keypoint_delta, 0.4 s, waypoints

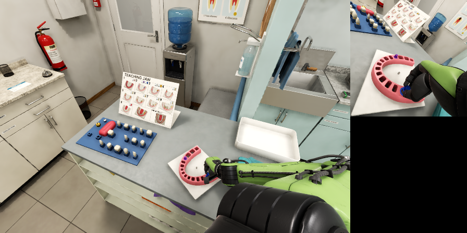R 160 710 382, -2 100 1, -13 -1 99, 9, tips 15 34 125, 24 58 126, 6 59 125, -11 43 55. Base. Head -42 42. Camera 781, 0 67 74, 100 0 0

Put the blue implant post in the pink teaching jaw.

R500506500499501509502501491t502514496i499493497m500491495r500500500 B500500500
